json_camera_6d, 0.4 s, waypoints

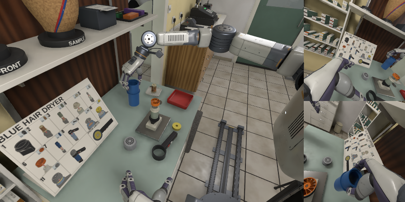R -93 -78 776, -3 77 64, -80 37 -47, 50, tips 15 14 124, 24 79 125, 7 79 126, -10 43 56, -22 42 51. L -10 219 447, 8 -17 98, 99 9 -6, 96, tips 15 12 123, 21 -106 124, 4 -106 125, -13 -107 122, -28 -104 102. Base. Camera 688, 3 -77 -64
{"right": {"position": [-0.093, -0.078, 0.776], "rotation": [0.601, 0.526, -0.602, -0.799, 0.370, -0.474], "gripper": 0.050, "thumb": [0.015, 0.014, 0.124], "index": [0.024, 0.079, 0.125], "middle": [0.007, 0.079, 0.126], "ring": [-0.010, 0.043, 0.056], "little": [-0.022, 0.042, 0.051]}, "left": {"position": [-0.010, 0.219, 0.447], "rotation": [0.081, -0.980, -0.180, 0.994, 0.094, -0.064], "gripper": 0.096, "thumb": [0.015, 0.012, 0.123], "index": [0.021, -0.106, 0.124], "middle": [0.004, -0.106, 0.125], "ring": [-0.013, -0.107, 0.122], "little": [-0.028, -0.104, 0.102]}, "base": [0.000, 0.000, 0.000]}

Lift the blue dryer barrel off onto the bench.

{"right": {"position": [-0.121, -0.019, 0.839], "rotation": [0.288, 0.623, -0.727, -0.957, 0.163, -0.239], "gripper": 0.035, "thumb": [0.017, 0.049, 0.115], "index": [0.022, 0.061, 0.122], "middle": [0.006, 0.061, 0.120], "ring": [-0.010, 0.041, 0.057], "little": [-0.021, 0.041, 0.051]}, "left": {"position": [-0.010, 0.219, 0.447], "rotation": [0.081, -0.980, -0.180, 0.994, 0.094, -0.064], "gripper": 0.096, "thumb": [0.015, 0.012, 0.123], "index": [0.021, -0.106, 0.124], "middle": [0.004, -0.106, 0.125], "ring": [-0.013, -0.107, 0.122], "little": [-0.028, -0.104, 0.102]}, "base": [0.000, -0.001, 0.000]}
